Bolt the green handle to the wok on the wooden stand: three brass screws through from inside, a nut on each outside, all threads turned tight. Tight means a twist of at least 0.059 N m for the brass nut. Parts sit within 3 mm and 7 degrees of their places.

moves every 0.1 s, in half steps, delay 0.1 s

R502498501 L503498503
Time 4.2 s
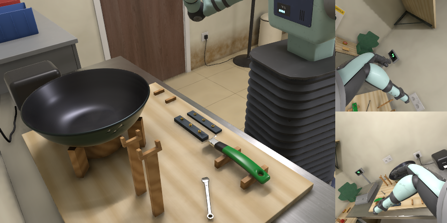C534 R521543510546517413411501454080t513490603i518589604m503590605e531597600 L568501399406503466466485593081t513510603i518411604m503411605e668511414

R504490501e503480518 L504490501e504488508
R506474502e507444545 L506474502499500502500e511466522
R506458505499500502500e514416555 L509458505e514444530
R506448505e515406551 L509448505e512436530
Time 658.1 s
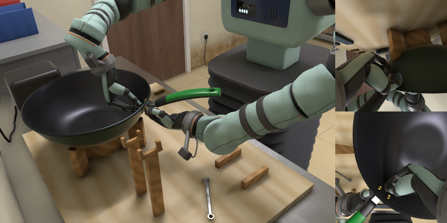C534 R475597405586546479454588508000t511538603i518543605m504544605e460556487 L480599405416452523517434427000t517470590i516454592m506464557e573555358

L502492501531512489500t499504501i499497500
L503494500561524476500t498506501i499496500
L503496500572532469500t498507501i499496500
L503496500570534468500t500504501
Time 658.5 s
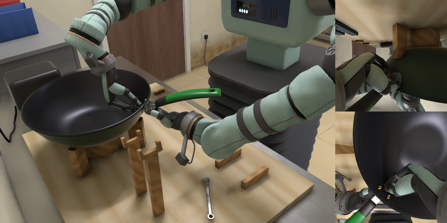C534 R475597405586547479454588508000t511538603i518543605m504544605e460556487 L480599404413454520505453412003t517473590i515451592m506464557e571556359

L503496500570536468500t500499500i500497500m500500501
L504496498566536470500m500500502
L504496498540524480500
L504498501t499499500i500500499m500500503
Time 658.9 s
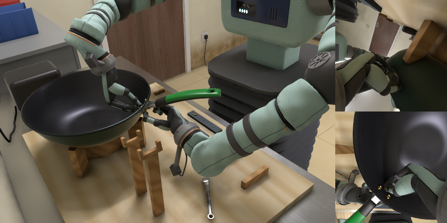C534 R475597405586547479454588508000t511538603i518543605m504544605e460556487 L479599404409465523474505404008t516475591i515447592m506464558e567564364

Li500501500
Lt499499500i500501500m500500502
Lt499499500m499500502
hold
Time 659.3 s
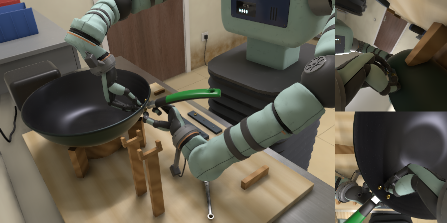C534 R475597405586547479454588508000t511538603i518543605m504544605e460556487 L479599404409466524470512405006t516474590i515447592m506464561e567565364

hold
hold
hold
hold
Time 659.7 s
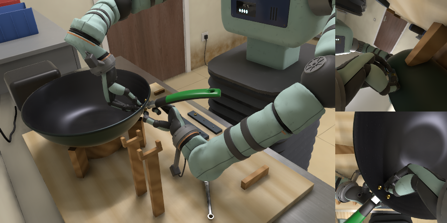C534 R475597405586547479454588508000t511538603i518543605m504544605e460556487 L479599404409466524470512405006t515474591i515447592m505464562e567565364

hold
hold
hold
Lt500499500i500503500
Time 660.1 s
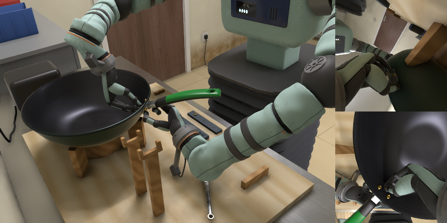C534 R475597405586546479454588508000t511538603i518543605m504544605e460556487 L479599404409466524470512405006t515474591i515447592m505464562e567565364

L503496502t500497500i501505500
Lt500496500i501505500
Li501505500
Lt500502500i500505500
